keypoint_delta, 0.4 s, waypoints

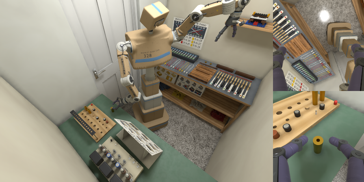R -329 1125 810, -86 50 0, 0 0 100, 42, tips 0 -29 146, 0 29 146. L 618 505 938, 0 100 0, -95 0 -30, 126, tips 0 75 146, 0 -74 147. Base. Camera 1227, -5 74 67, 100 7 0

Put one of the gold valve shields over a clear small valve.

R453459500569575497574579506t500499500i500501500 L500500500 B500500500
